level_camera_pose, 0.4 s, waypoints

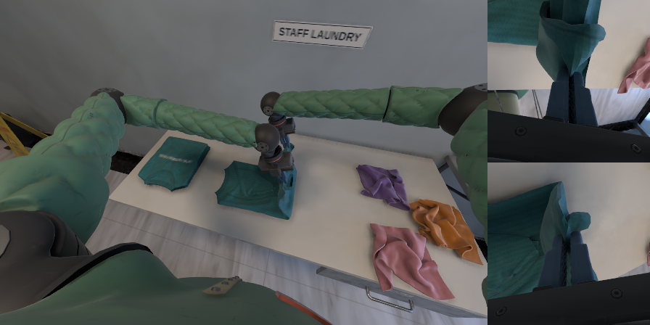R 191 550 568, 41 91 -11, 88 -42 -21, 6. L 149 548 379, 41 91 -10, 88 -42 -20, 4. Base. Head 16 49. Camera 1586, 0 76 65, 100 0 0
R548637392541591489588458479006 L537637345541591490588458480004 B500500500 E500500

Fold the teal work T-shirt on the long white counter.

R548637392541591490588458479007 L538637344541591490588458480001
